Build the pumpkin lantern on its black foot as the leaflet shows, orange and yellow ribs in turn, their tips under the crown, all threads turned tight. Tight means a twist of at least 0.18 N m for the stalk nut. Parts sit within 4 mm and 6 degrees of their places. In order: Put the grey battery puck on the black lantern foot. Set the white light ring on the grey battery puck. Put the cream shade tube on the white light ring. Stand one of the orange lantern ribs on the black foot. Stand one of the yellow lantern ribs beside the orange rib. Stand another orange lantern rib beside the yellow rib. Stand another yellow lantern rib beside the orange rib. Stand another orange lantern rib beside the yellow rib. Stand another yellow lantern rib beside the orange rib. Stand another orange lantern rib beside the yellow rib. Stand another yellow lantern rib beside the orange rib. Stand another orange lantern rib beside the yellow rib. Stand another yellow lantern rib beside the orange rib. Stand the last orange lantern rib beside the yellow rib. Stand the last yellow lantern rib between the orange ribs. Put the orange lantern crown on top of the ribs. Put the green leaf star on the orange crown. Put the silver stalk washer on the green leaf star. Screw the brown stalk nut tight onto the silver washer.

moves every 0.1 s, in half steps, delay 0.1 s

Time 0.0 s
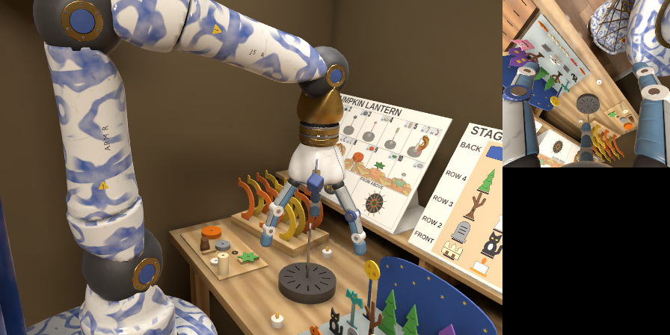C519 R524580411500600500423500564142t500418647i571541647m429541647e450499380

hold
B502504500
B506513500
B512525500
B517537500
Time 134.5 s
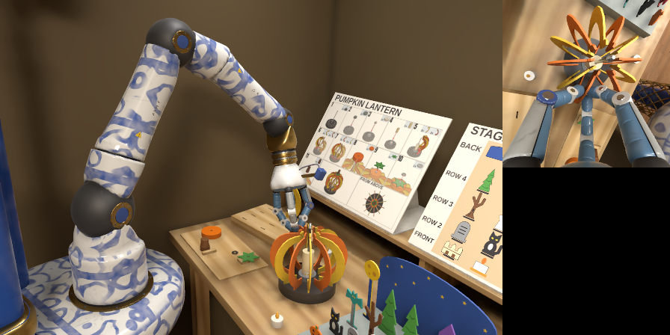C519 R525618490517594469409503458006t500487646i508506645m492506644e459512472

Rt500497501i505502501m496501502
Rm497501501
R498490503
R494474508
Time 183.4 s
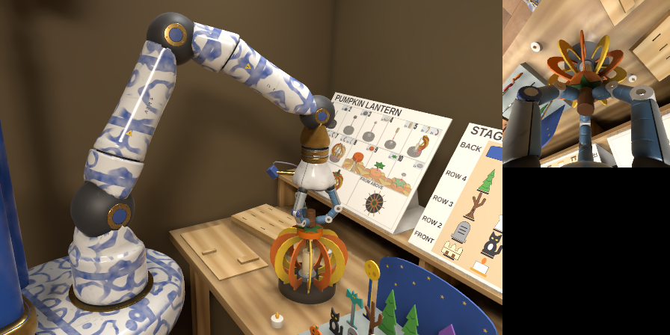C519 R532609477500600499572501569022t500480632i517509632m484507631e461509465

R502500501501606498500
R502500501500606500500e495512531
R502500501500608500500
R502500501498608499500
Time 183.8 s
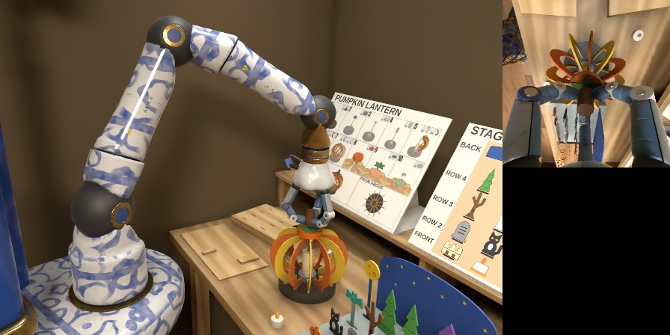C519 R532609477499600500600501495022t500480632i517509632m483507631e460511470

R503498500498608499500
R502498501500608500500
R500500500500608500500
R500500500498608499500t500506497i494495495e491520538
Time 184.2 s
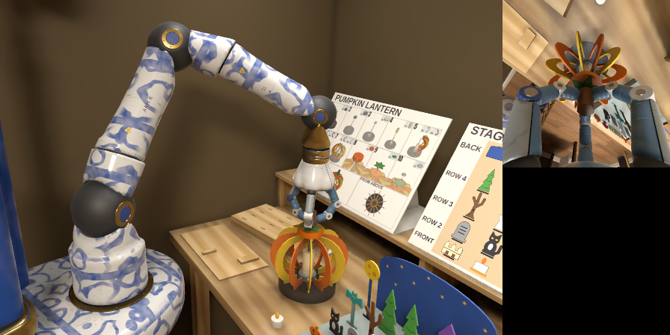C519 R532609477499600500564501423022t500480632i517509632m483507632e459514476

R500498500498608499500
R500498500500608500500
R501500498500606500500
R501500498498608499500e493530542
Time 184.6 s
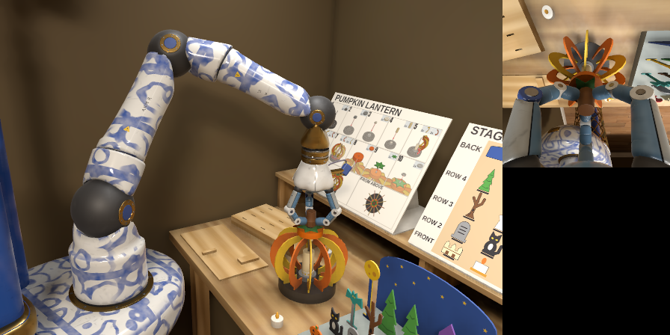C519 R532609477499600501486501401022t500481632i517508632m484508632e457518484

R500498500498602499500t500503498i496497497m505497497
R500498500500586500500t500501500i499499500m501499500
R501498498500550500500t500499500i501500500m499500500
R502500497499494502500t500498500i501500500m499500500
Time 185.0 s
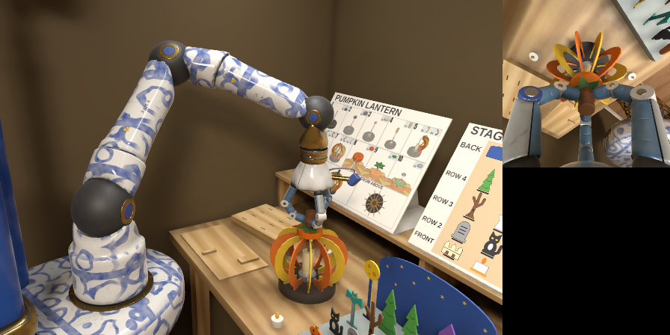C519 R532609477500600501423501437023t500481632i518509632m483508632e455524492

R501500498499444502500t500498499i501501499m498500499
R501500498500414500500t500497500i502501500m498501499
R501500498500398500500t500497500i503502500m498502499e507476468
R501498498500392500500
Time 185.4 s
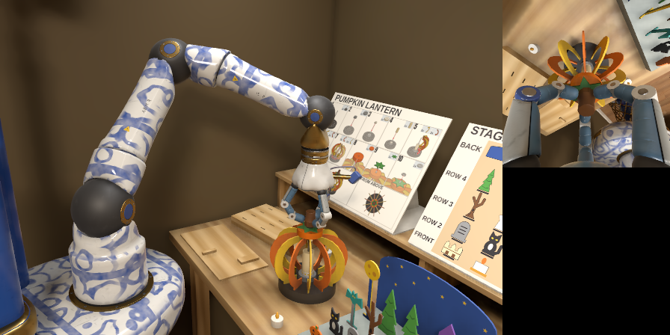C519 R532609477500600501446500416027t500478632i519510632m480509632e456521488

R502498501502392501500
R502498501500392500500m499501500
R502500501500394500500i500501500m499502500
R500500500500392500500t500499501m499502501e507484470
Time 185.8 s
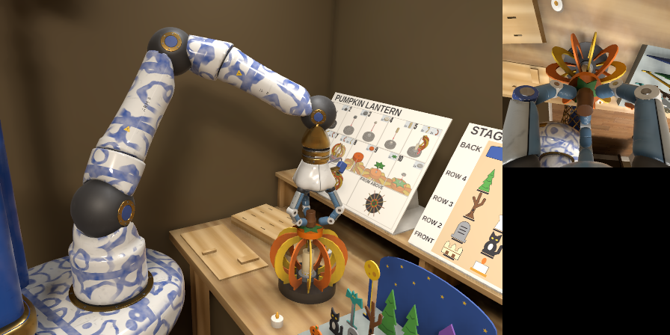C519 R533609477500600500526500403032t500476632i522511632m479511632e458516480

R500498500500390500500
R500498503502392501500i500501500
R502498501502394501500
R500500500500392500500
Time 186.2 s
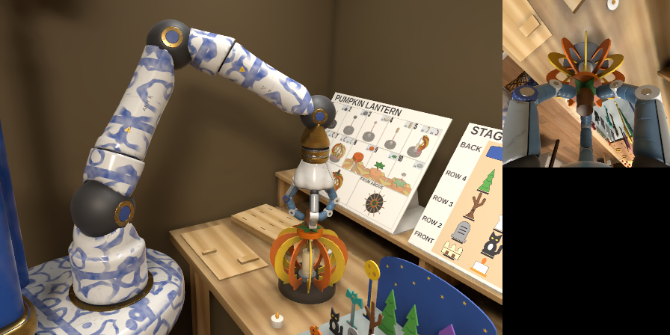C519 R533609477500600500589500453034t500475633i521512632m478512633e459512473

R499500502500392500500
R500498500500394500500
R500498500500392500500e504494481
R499498502502392501500
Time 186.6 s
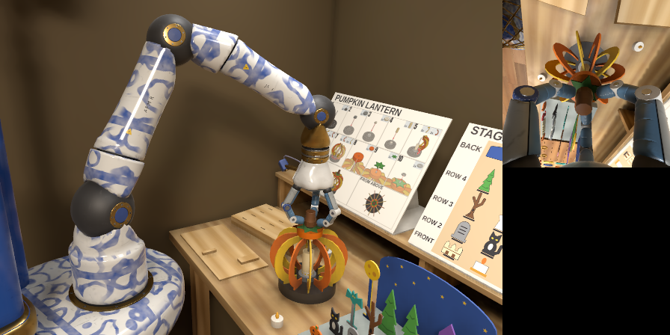C519 R533609478500600500594500534034t500475633i521512632m478513633e461510467

R499500502500392503500
R498500499500392500500
R498500499500392500500
R498498499500394500500
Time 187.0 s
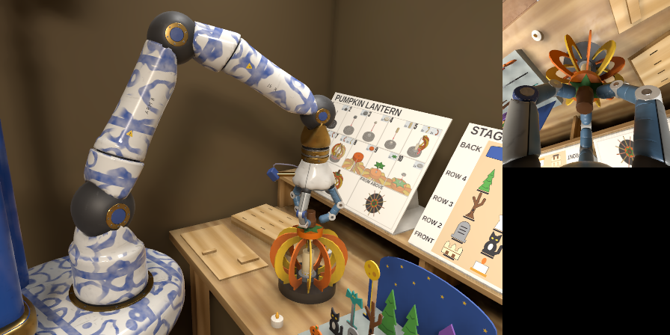C519 R532609478500600500539500592034t500475633i521512632m478513633e462509462

R500500500502392501500
R500500500502392501500
R498498499500392500500
R498498499500392500500
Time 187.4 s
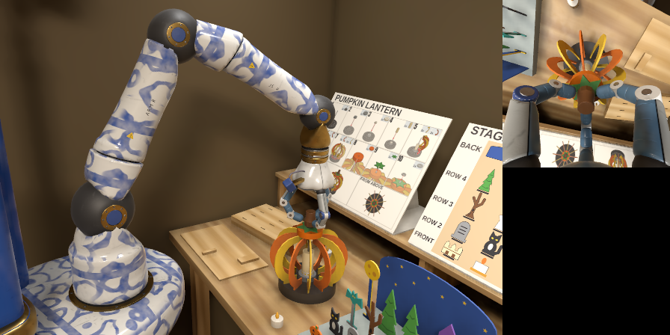C519 R532609478500600500458500591034t500475633i521513632m478513633e463508458

R500500500500392500500e503500492
R500500500500392500500
R500498500499400502500t500505500i497498500m504498500
R501498498500416500500i496498500
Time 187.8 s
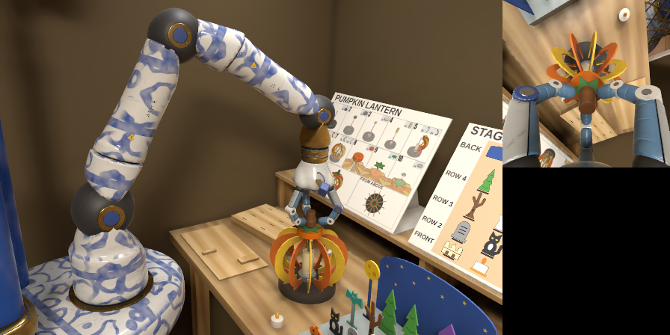C519 R532609478500600500405500531034t500475633i521513632m478513633e464507455

R500500500500440500500t500505500i496498500m505497500
R500500500500470500500t500503500i496498500m505497500
Rt500503500i501500500m505497500
Rt500503500i501500500m500500499
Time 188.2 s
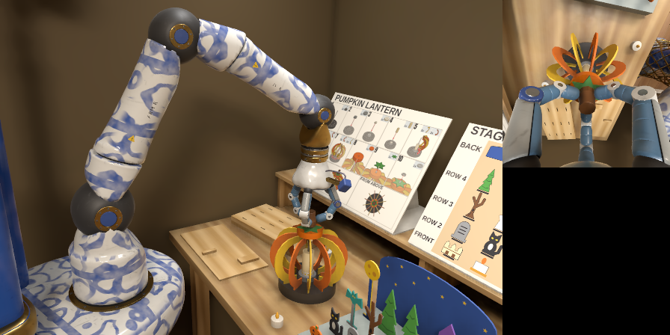C519 R532609477500600500401500485024t500481633i518511633m483510633e465507453

R500500500t500500498i496497498m503498497
R500500500500510500500t500502497i492495496m507496495
R500500500500536500500
R500500500500564500500t500503498
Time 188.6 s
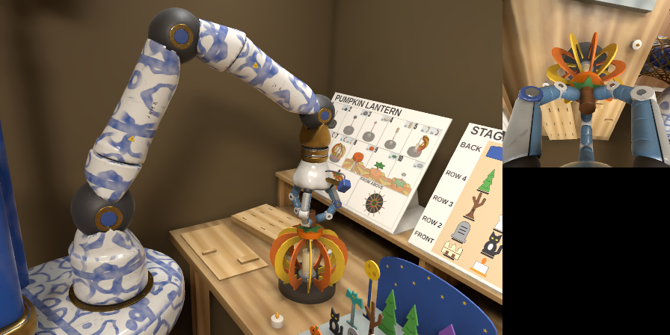C519 R532609477500600500400500492022t500481632i518509632m484509632e465507453

R500500500500588500500t500504498i492497496m507495496
R500500500500602500500i491497495m508495495
R500500500500608500500t500505497i490497494
R500500500500610500500
